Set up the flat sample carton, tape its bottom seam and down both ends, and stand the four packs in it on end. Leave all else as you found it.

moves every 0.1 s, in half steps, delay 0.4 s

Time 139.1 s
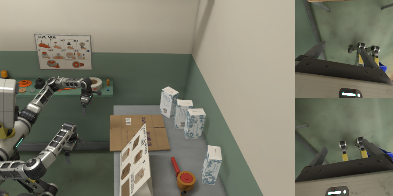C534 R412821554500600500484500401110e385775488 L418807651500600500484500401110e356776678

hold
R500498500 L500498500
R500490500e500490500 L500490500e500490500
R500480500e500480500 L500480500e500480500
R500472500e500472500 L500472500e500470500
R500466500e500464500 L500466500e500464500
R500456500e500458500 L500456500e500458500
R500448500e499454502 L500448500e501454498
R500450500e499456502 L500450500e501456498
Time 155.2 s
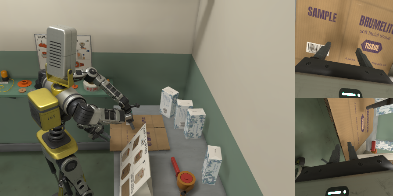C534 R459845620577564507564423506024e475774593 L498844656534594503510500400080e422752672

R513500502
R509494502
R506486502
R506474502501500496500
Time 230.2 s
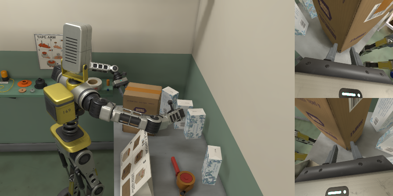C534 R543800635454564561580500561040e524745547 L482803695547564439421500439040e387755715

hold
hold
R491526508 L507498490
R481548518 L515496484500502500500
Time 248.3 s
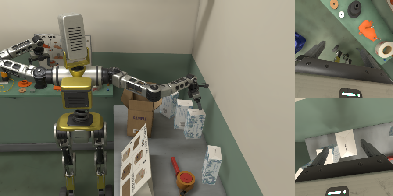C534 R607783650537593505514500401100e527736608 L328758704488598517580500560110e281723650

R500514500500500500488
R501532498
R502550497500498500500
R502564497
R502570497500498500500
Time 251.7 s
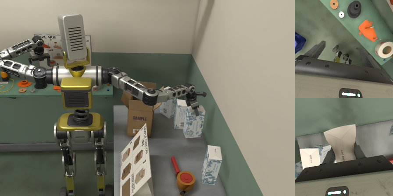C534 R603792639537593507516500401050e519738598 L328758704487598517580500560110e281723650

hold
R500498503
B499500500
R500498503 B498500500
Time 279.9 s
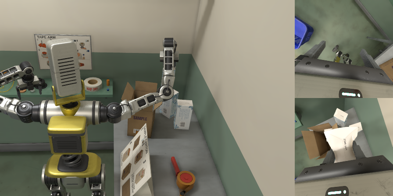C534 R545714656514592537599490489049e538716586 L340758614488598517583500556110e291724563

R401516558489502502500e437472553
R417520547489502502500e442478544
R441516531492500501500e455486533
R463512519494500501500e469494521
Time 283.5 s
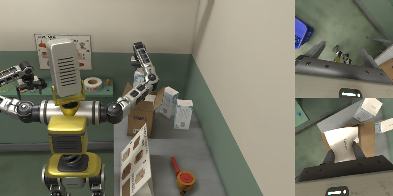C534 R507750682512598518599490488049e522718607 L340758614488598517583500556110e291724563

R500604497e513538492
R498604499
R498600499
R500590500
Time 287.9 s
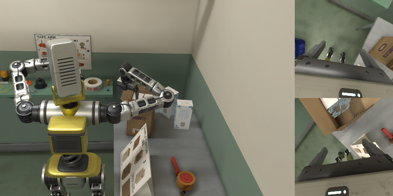C534 R489756625509598519590500457110e542726580 L399756644495597523597500524110e333711609

B508500502
B517500504
B526500505
B534500507
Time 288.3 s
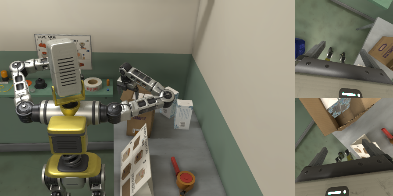C534 R489756625509598519590500457110e542726580 L398755644494597523597500524110e333711609

B541500509
R499500502 B548501510
B555501511
B560501513
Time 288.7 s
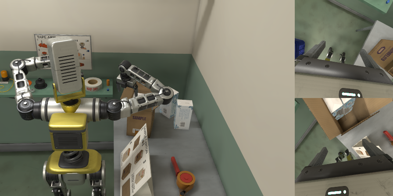C534 R486756636509598519591500458110e541726592 L396755654494597523597500526110e331711618

B564501514
B567501514
B569501514
B570501515
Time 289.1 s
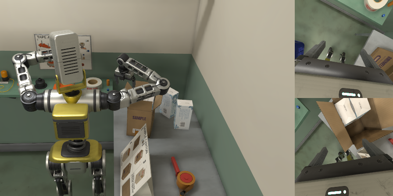C534 R481756662508598519592500461110e537726620 L390756676493597523596500529110e327711638

B569501515
B568501515
B566501514
B562500513
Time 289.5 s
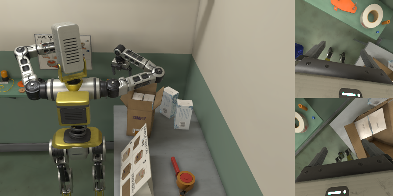C534 R472756694508598520594500465110e530726655 L381756705492597523594500533110e319711663

B557500512
B552500511
B545501510
B538501508
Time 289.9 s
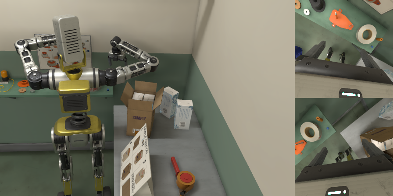C534 R463756725507598520595499469110e522726688 L371756732491597522593500537110e311711688

B530500506
B522500505
B513500503
B505500501
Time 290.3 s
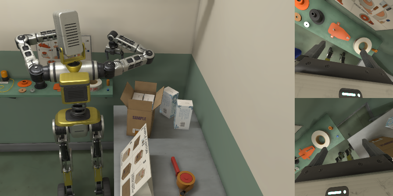C534 R455756747506598520596499472110e516726711 L363756750491597522592500540110e305711704

B501500497
B500500493
B500500488
B500500483
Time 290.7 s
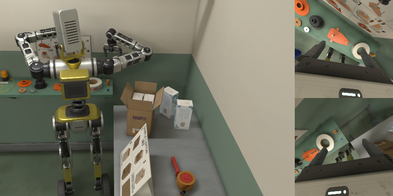C534 R453756753506598520596499473110e514726719 L361756756491597522591500541110e303711710

B500500477
R501500498500502500500 B500500473
B501500468
L502500501 B501500464
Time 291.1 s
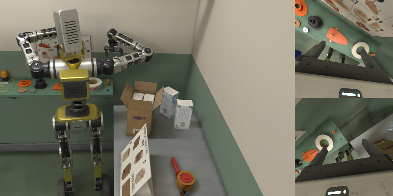C534 R456756751507598520595500470110e516726715 L364756757491597522593500538110e305711713

B500500459
B500500455
R501500498 B500500451
B500500447
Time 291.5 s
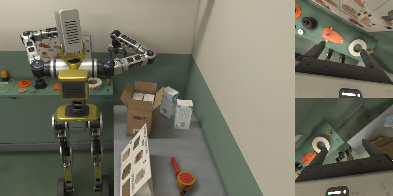C534 R465756746509598519592500460110e521726703 L375756760493597523596500529110e311711722

B500500443
R501500498 L501500498 B500500439
B500500436
B500500433
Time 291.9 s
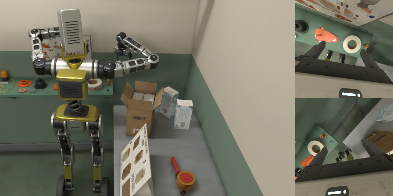C534 R478756735511598518585500447110e527726685 L391756763497597524599500515110e322711734

B500500430
B500500426
B500500424
B500500422
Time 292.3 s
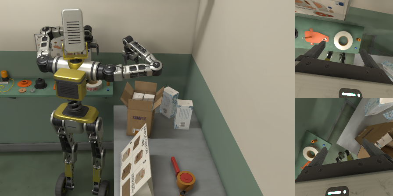C534 R493756718515598515573500432110e531726660 L412756763501597524600500495110e340711748

B500500420
B500500418
R501500498 B500500416
B500500415
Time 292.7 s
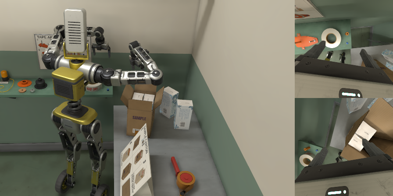C534 R505756696518598511556500417110e529726630 L437756757507597523596500473110e363711759

L501500498 B500500414
B500500414
L500500500 B500500414
B500500413
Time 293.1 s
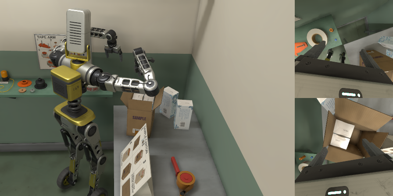C534 R512756668520598507533500406110e519726598 L462756745512597521586500449110e390711765

B500500413
B500500414
B500500415
B500500415
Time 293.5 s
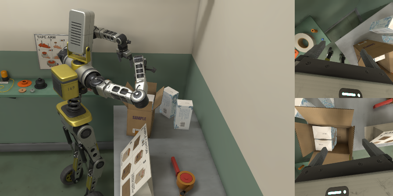C534 R512756638521598501508500400110e500726569 L483756725517597517570500429110e420711764

B500500416
B500500418
B500500420
B500500423
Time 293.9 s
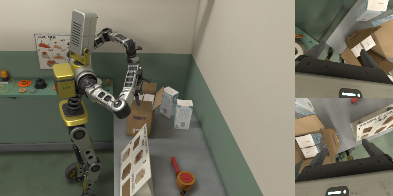C534 R504756610521598496482500402110e475726546 L499756701521597512549500413110e448711755

B500500425
B500500427
B500500430
B500500433
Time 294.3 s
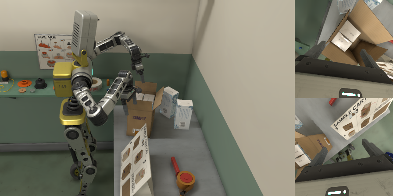C534 R491756586519598491458500409110e447726531 L508756676523597506527500404110e471711740

B500500437
R502500501 B500500440
B500500444
B500500447
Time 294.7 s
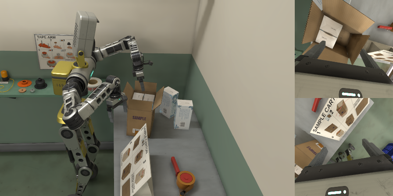C534 R474756568517598487440500420110e420726524 L510756653524597501506500400110e488711723

B500500451
L500500503 B500500456
B500500461
B500500465
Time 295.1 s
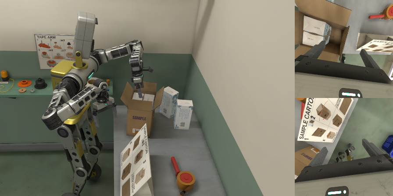C534 R459756556514598484427500432110e398726522 L508756634524597497488500401110e499711707

B500500469
B500500474
R502500501 B500500479
B500500483
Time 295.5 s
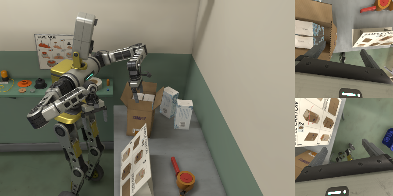C534 R446756550512598483419500441110e382726524 L505756621523597494476500403110e505711695

B500500488
B500500493
hold
hold
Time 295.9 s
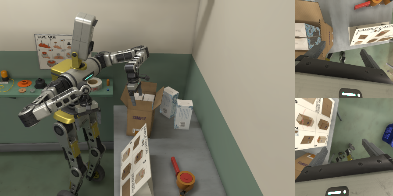C534 R439756547511598482415500447110e373726525 L503756614523597492470500405110e507711688

R512496514501488496500 L518502509494500498500
R526490532503472490500 L540502520487500498500
R544482558506452482500 L569504538478500499500
R555476579507436475500 L593508550474500498500
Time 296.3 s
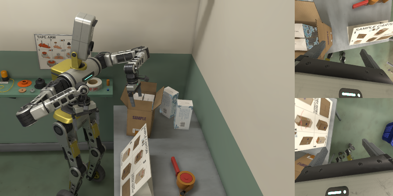C534 R438756547511598482415500448110e372726525 L502756613523597492469500405110e508711686

R554476594506424472500 L607510561475498496500
R549476600505420471500 L612512567481494495500e491532598
R544478604504418468500 L612516570486492495500
R540478606504418468500e527498498 L613518573494490495500
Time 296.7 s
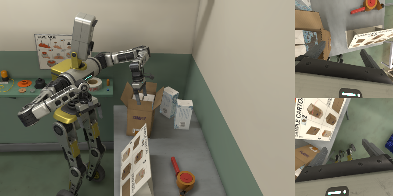C534 R447752558527596492437511423110e375725525 L516757620524595478468487406110e510716703

R542478607502418464500e536498499 L612524575501488496500
R543478608502420461500e550504500 L609530578505486496500
R549476610503422460500e566512500 L606538578510484497500
R558472612504426458500e582512504 L605544580514484498500
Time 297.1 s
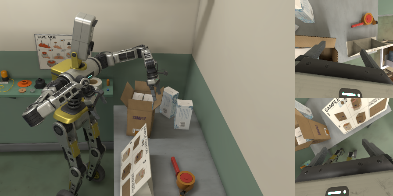C534 R456747581546587517496522402110e381724525 L540760635529591470473478406110e507723721

R566470605505434456500 L602550577515484496500
R566470595506442459500 L599556575518484496500
R554476571504458468500 L592558570518486496500
R539484545504474478500 L583558563515488496500
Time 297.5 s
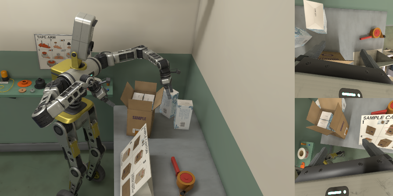C534 R466742605550572548556515418110e396725525 L564768653533592479483484403110e506727724

R520490520504488488500 L562548547512490497500
R506496505 L538532529507492498500
L519514512504496498500
R500500500500500500500
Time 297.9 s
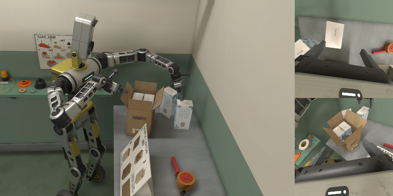C534 R478737621547559566581501442110e412729529 L584780669536593494493496400110e509731718

hold
hold
hold
hold
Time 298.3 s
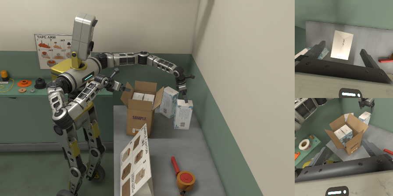C534 R478736621547557567582500443110e413730529 L589785673537593499496500400110e510733715

hold
L500498497
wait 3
L502514501
L502530501e500506500
